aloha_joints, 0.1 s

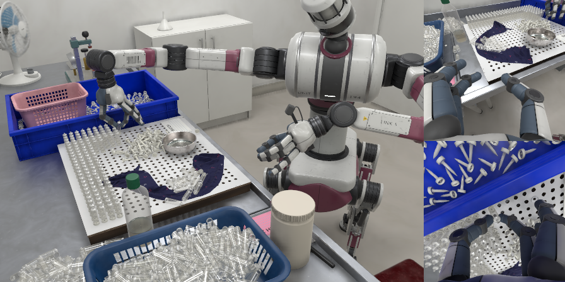R joints 155 85 74 65 -90 -106 -135, 525 -703 78, -5 7 -100, -42 90 9, 6, tips 0 -10 142, 23 77 145, 0 14 147, -23 85 142. L joints 117 24 100 111 -123 -38 112, 658 -152 115, 34 -83 -44, -94 -33 -10, 36, tips 0 22 145, 23 -58 147, 0 -32 147, -23 -88 140. Torso joints 16. Camera 1611 30 676, -83 -29 -48, -31 95 -4
[2.040, 0.417, 1.737, 1.931, -2.145, -0.668, 1.958, 0.28, 0.000, 0.022, 0.145, 0.023, -0.058, 0.147, 0.000, -0.032, 0.147, -0.023, -0.088, 0.140, 2.710, 1.486, 1.285, 1.134, -1.572, -1.847, -2.357, 0.05, 0.000, -0.010, 0.142, 0.023, 0.077, 0.145, 0.000, 0.014, 0.147, -0.023, 0.085, 0.142, 0.016]

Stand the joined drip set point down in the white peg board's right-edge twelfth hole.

[2.040, 0.417, 1.737, 1.931, -2.145, -0.668, 1.958, 0.28, 0.000, 0.022, 0.146, 0.023, -0.057, 0.147, 0.000, -0.032, 0.147, -0.023, -0.088, 0.140, 2.709, 1.487, 1.284, 1.135, -1.572, -1.845, -2.357, 0.07, 0.000, -0.011, 0.142, 0.023, 0.078, 0.145, 0.000, 0.016, 0.147, -0.023, 0.085, 0.142, 0.016]
